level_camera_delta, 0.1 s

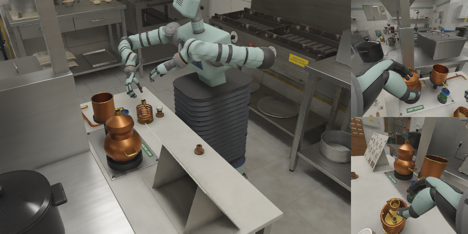R -223 766 1435, 49 82 -29, -51 0 -86, 44, tips 13 11 105, 18 68 105, 3 67 105. L -94 545 1163, -43 75 51, 77 0 64, 35, tips 12 -16 104, 18 -63 105, 3 -63 105. Base. Camera 927, -2 54 84, 100 3 0

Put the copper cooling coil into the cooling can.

R512520494500499500499t500500500i500500500m500500500 L500500500500500500501t500500500m500500500 B500500500
